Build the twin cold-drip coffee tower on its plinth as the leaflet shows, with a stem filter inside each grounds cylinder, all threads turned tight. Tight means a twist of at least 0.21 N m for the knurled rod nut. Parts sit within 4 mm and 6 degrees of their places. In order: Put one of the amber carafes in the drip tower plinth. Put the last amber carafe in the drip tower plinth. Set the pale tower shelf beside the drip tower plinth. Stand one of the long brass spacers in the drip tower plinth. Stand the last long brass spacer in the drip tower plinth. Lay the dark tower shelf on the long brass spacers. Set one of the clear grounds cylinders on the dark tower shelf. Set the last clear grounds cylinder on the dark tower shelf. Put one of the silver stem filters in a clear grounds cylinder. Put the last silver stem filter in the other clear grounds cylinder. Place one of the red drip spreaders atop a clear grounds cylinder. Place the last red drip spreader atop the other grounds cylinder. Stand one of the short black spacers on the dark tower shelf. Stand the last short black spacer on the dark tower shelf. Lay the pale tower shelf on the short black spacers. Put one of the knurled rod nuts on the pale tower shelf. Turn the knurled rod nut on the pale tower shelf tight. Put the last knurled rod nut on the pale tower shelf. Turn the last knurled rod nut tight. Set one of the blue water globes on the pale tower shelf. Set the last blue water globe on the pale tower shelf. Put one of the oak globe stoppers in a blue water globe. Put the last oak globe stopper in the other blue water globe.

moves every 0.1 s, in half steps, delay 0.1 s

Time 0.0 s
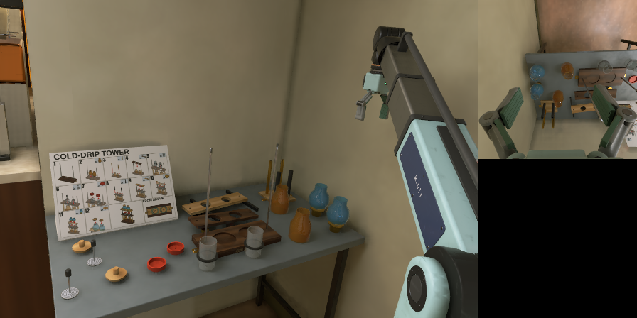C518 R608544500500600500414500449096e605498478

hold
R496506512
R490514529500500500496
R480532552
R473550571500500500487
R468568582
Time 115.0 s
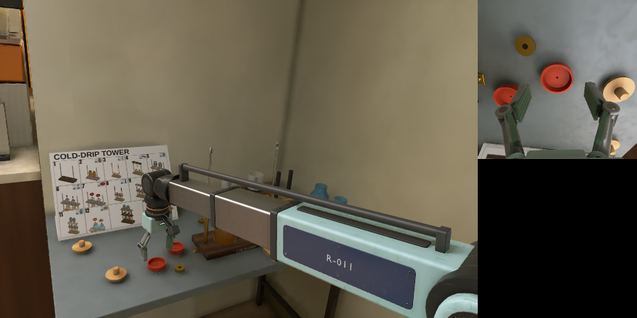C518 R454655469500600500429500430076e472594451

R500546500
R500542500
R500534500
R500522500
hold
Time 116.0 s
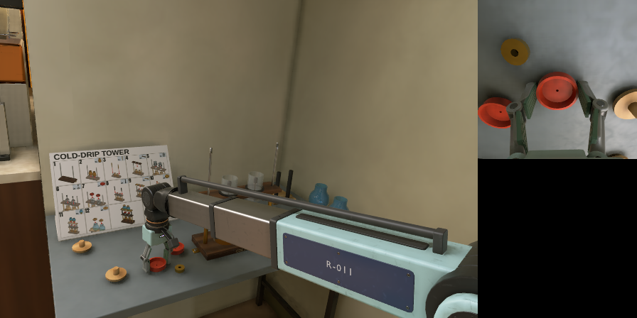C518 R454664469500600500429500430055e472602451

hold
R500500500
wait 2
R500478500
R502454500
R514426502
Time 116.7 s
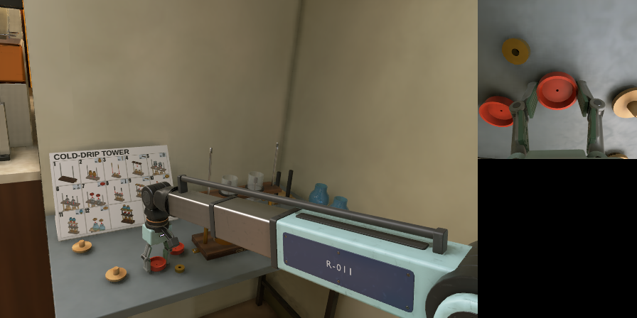C518 R454662469500600500429500430054e472601451

R528410504
R543394510
R555386512
R562380515500498500500
R568380518500494500500
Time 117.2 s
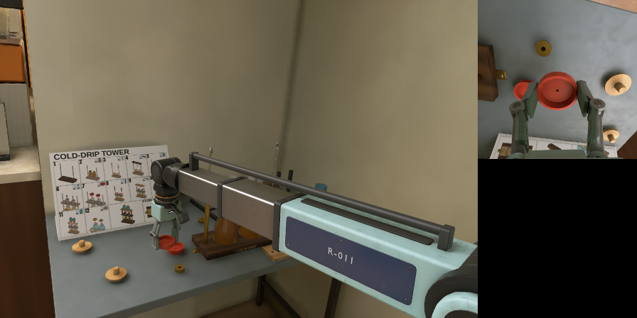C518 R463639471500600500429500430054e480580452

R571382523500492500500
R575384525498490500500
R577388529498490500500
R578390534500490498500
R581394540500490498500
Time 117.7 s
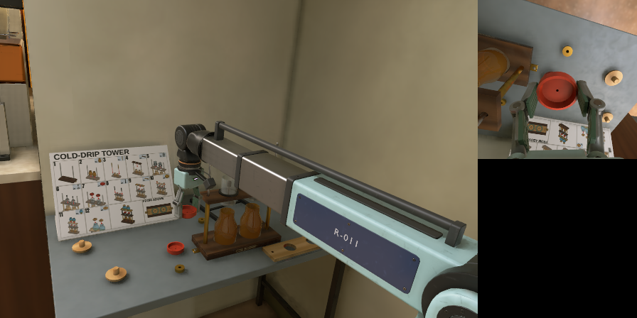C518 R477617475499600500433499426054e491563455

R582398546500488498500
R585404557500488500500
R585412567500488500500
R581428583500490500500
R575446596500490498500
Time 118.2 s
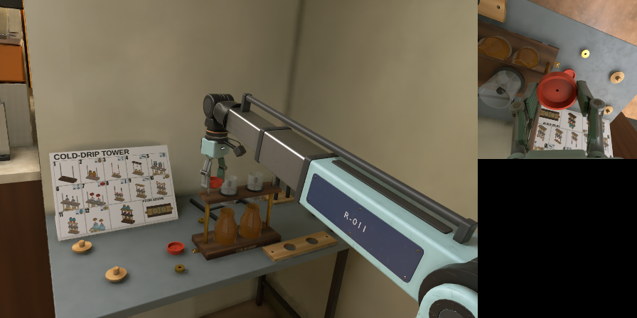C518 R496595488499600500440499420054e509542467

R560478602500492498500
R544504599
R525528580500496500500
R512538558
R503530533
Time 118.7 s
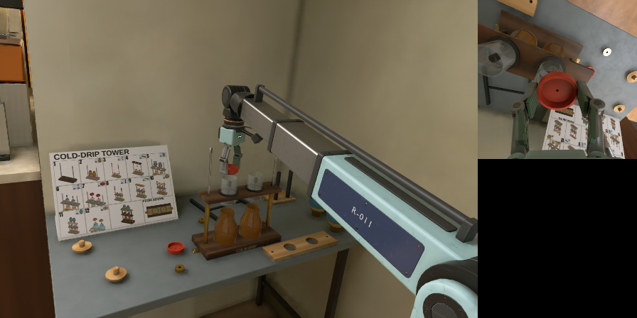C518 R504595506500600499443499418054e515541483

R502516514
hold
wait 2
R498502500
R498506500
R498510500
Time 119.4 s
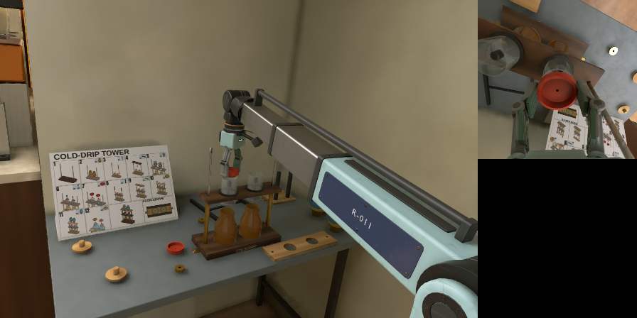C518 R505598509500600500443500418054e516544486

R500512500
R500512500
R500512500
R500512500
R500512500
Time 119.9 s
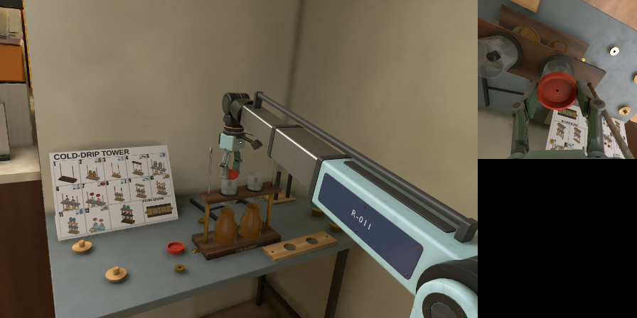C518 R505600509500600500443500418054e515546486

R500510500
hold
hold
R500502500500500500515
hold
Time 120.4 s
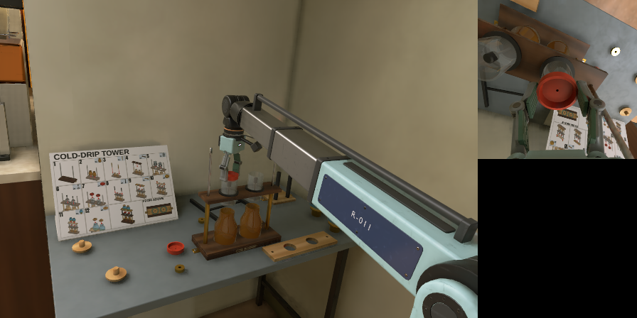C518 R505602509500600500443500418054e515548486

hold
hold
hold
hold
R500478500
R499456496
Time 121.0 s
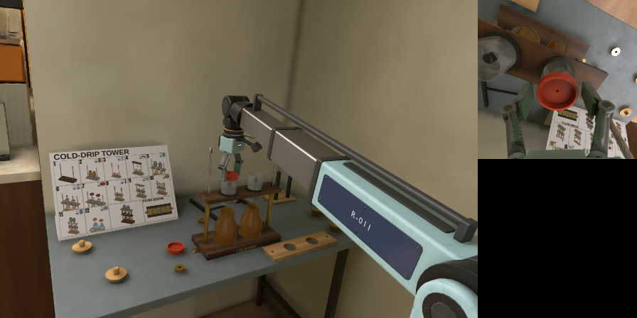C518 R505602509500600500443500418069e515548486

R496440473
R490440442500500500503
R481458408500502500500
R470482384500504500505
R457512377500506500500
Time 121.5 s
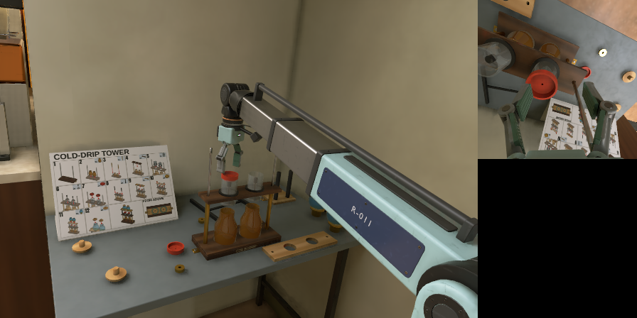C518 R503591499500600500443500418074e514539479

R449534379500510500500
R439558394500512500500
R432576409500514500500
R427594433500514500500
R426606453498516500503
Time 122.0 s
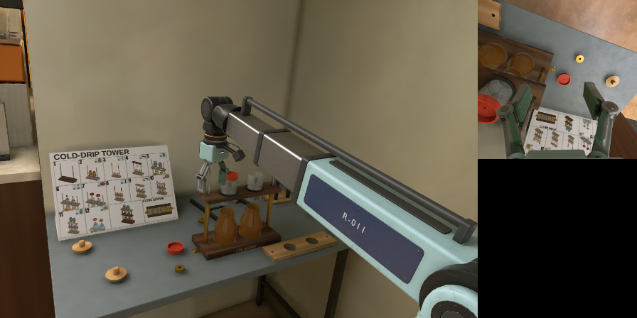C518 R489603475500600501436501423074e503549454

R426614479498516500500
R429618500500516502500
R434620523500516502500
R438618537500516502500
R442616554500514500500
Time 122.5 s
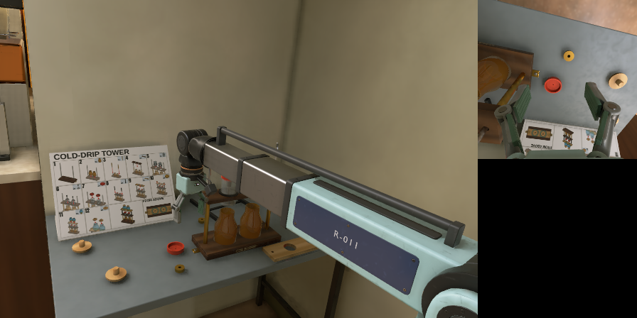C518 R475628475500600500427500431077e490570455

R448610565500514500500
R457602573500512500500
R465590572500512500500
R475574561
R483558546
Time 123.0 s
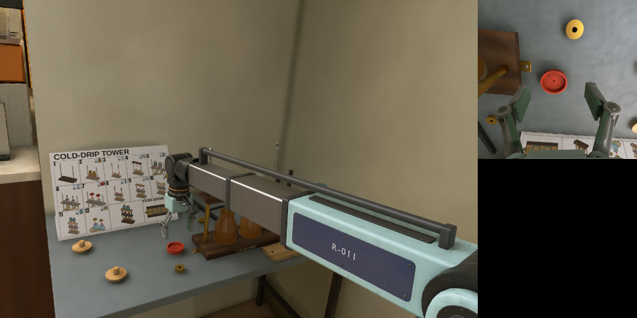C518 R466647487501600499422500437077e482586467

R490536529502502502500
hold
R497506504
hold
hold
R500516500
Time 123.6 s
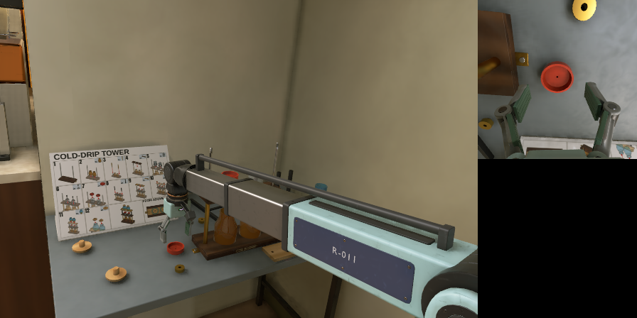C518 R465653492500600500421500439077e480593473

R500532500
R500544500
R500546500
R500542498
R500534500
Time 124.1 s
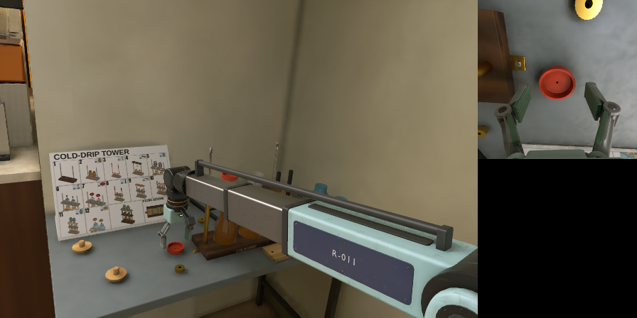C518 R465659492500600500421500438077e480598473

R500522500
hold
hold
R500500500500500500466
R500500500
hold
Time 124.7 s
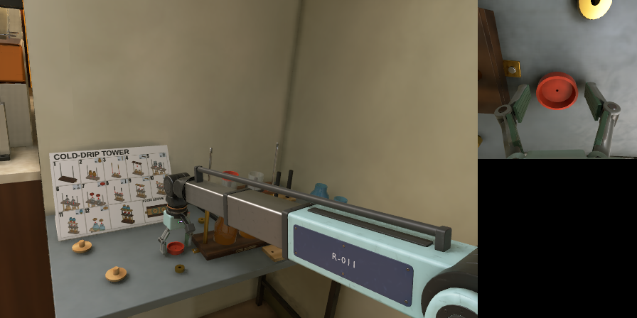C518 R465664492500600500421500438077e480602473

hold
hold
hold
hold
hold
R500480500
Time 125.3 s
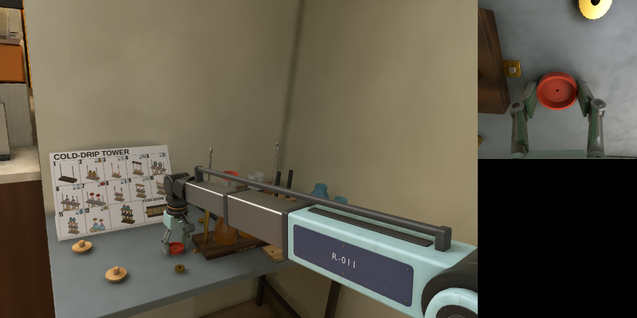C518 R465664492500600500421500438055e480602473

R503458496500502500500
R515436478500504500500
R532426458500508500500
R549418442500512500500
R562412434500514500500
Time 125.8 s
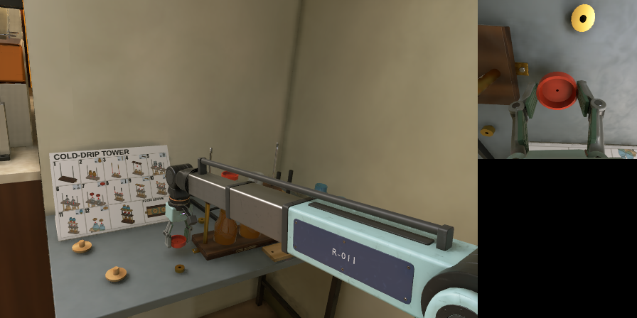C518 R469652487500600500419500442055e484591467

R572404438500516500500
R577400443498518498500
R579398455498520498500
R584398466498520500500
R586396480500520500500
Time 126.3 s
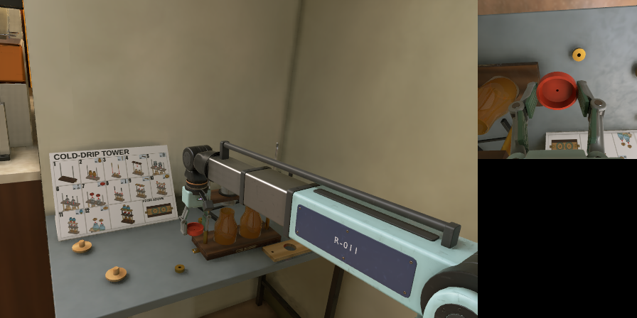C518 R485631476500600500412500453055e499573456

R586394494500520500500
R585394510500522498500
R585398527500522498500
R585402543500522500500
R583406557500522500500
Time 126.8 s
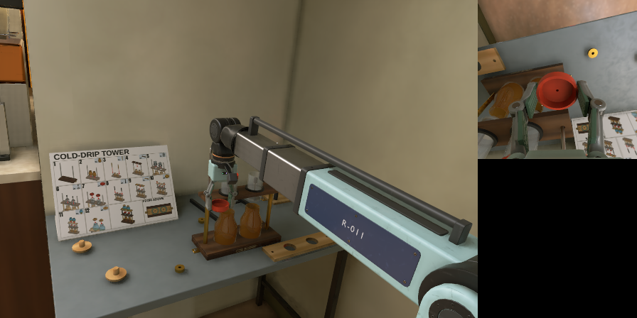C518 R501611477500600500406500465055e512558455

R580414572500522500500
R574422586500522498500
R570434599500520498500
R565444609500520500500
R558462618500518500500
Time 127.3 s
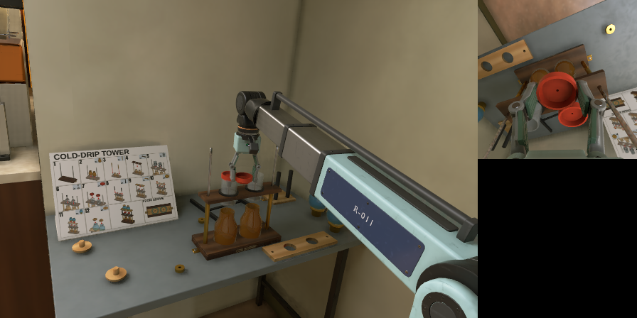C518 R517594494500600500402500480055e526543469

R553478621500518500500
R544500616500516498500
R533520604500514500500
R521536578500510500500
R513544550500508500500
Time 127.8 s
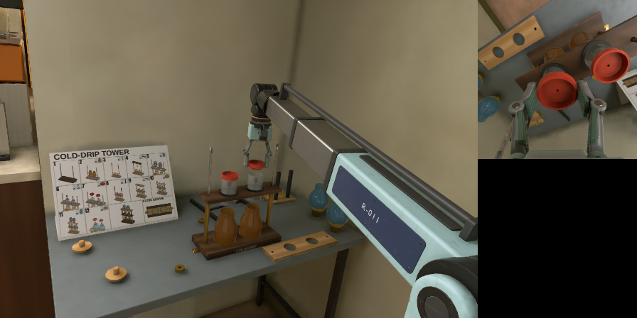C518 R527593519500600499400500493055e534540496

R506536525
hold
hold
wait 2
R498502500
R498506500
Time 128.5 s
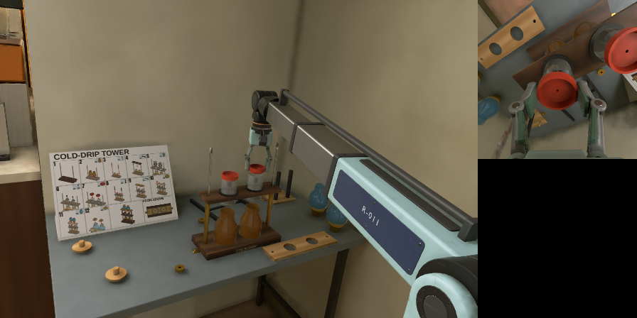C518 R527598522500600500400500495055e535544499

R498510500
R498514500
R500516500
R500516500
R500512500
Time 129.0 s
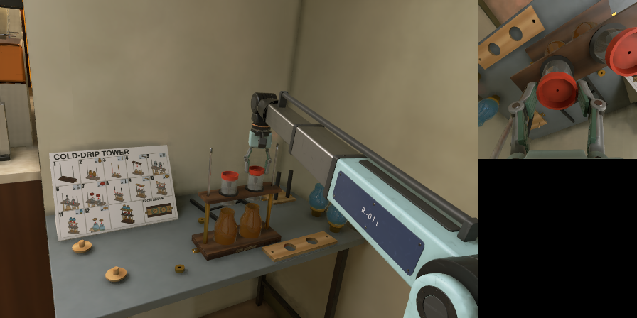C518 R527600522500600500400500495055e535547499

hold
hold
hold
R500500500500500500513
hold
hold
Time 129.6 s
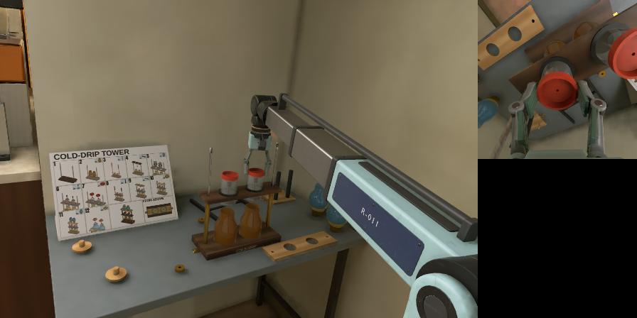C518 R527601522500600500400500495055e535547499

hold
hold
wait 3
R500478500
R497454504502500500500
R487434520504500501500
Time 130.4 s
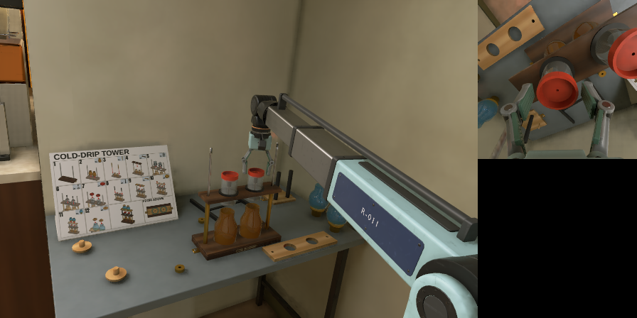C518 R527600522500600500400500495069e535545499

R475428545506500501490
R472436581508500499500
R480452610510498499479
R503472630512498500500
R526488637514498502489
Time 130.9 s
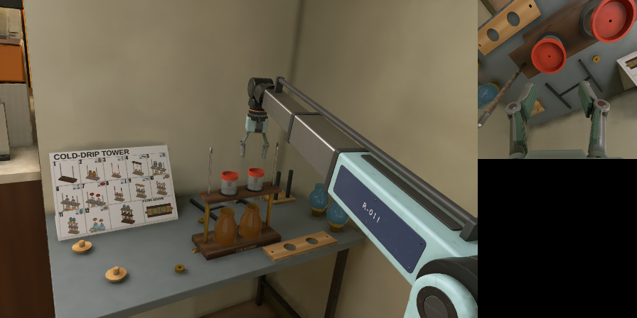C518 R523587536500600505400500494047e531534512

R547502634514498502500
R562514630516498502500
R571526626516498500500
R575536620516498500500
R576544616516498500500
